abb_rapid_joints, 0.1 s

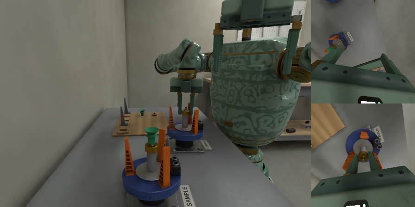R joints 97 0 -79 84 -138 126 168, 457 64 140, 0 0 -100, -77 63 0, 29. L joints 140 48 -113 77 161 -130 102, 525 354 313, 0 0 -100, -48 88 0, 110. Torso joints 277. Base. Camera 854 599 330, -44 -86 -24, -89 46 0
T_ROB_R: MoveAbsJ [97.1,0.0,-78.7,83.7,-138.3,125.8,167.9], vmax, fine, tool0;
T_ROB_R: g_MoveTo 29.0;
T_ROB_L: MoveAbsJ [140.0,47.9,-113.1,77.5,160.5,-130.0,102.5], vmax, fine, tool0;
T_ROB_L: g_MoveTo 110.0;
Set_torso [277.2];
Set_base [0.0,0.0,0.0];

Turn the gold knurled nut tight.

T_ROB_R: MoveAbsJ [97.3,-0.1,-78.7,83.3,-138.2,125.8,167.6], vmax, fine, tool0;
T_ROB_R: g_MoveTo 44.0;
Set_base [0.1,0.1,0.0];
